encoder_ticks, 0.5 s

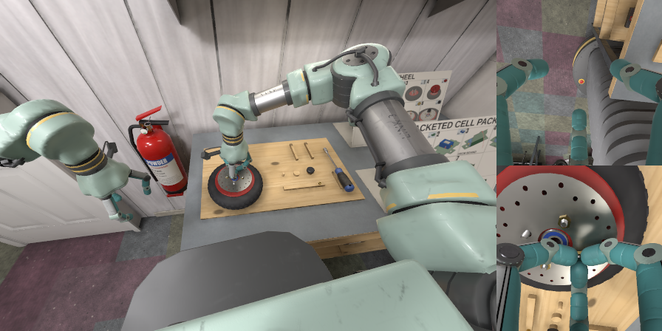R joints 102 18 -116 97 -103 79 -107, 491 -58 76, 0 0 -100, 94 -35 0, 5, tips 0 -11 132, 9 5 132, -9 5 132. L joints 98 54 -94 127 -120 108 -19, 393 241 148, 1 0 -100, 54 -84 0, 70, tips 0 43 147, 37 -21 147, -37 -21 147. Torso joints 392. Base. Head -13 49. Camera 102 -15 563, 63 -14 -76, -22 -98 0
3211,2247,731,3156,874,2946,836,5,0,-11,132,9,5,132,-9,5,132,3166,2667,977,3495,686,3277,1828,70,0,43,147,37,-21,147,-37,-21,147,392,0,0,2048,1904,2609

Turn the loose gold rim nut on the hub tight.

3169,2262,792,3153,812,3016,1689,0,0,-3,128,1,0,126,-1,1,126,3166,2667,977,3495,686,3277,1828,70,0,43,147,37,-21,147,-37,-21,147,392,0,0,2048,1904,2609
